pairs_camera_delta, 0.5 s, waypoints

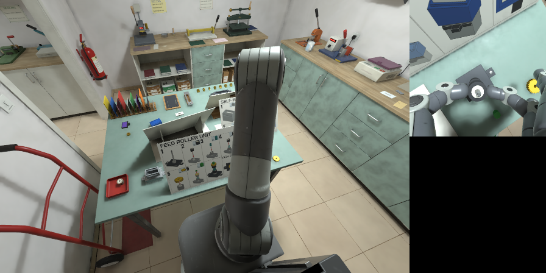R 291 45 980, 16 37 92, 95 19 -24, 28, tips 0 -27 158, 30 105 171, 0 24 160, -30 106 170. Base. Head -20 50. Camera 865, 0 -64 -77

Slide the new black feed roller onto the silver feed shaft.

position x=+0 y=+1 z=+0 rotation rx=-0.1 ry=+0.5 rz=+0.3 grip=+4 thumb thumb_x=+0 thumb_y=-3 thumb_z=+0 index index_x=+0 index_y=+0 index_z=+0 middle middle_x=+0 middle_y=+3 middle_z=+0 | base forward=+0 left=+0 turn_left=+0.0 | head pan=+0.1 tilt=+0.0
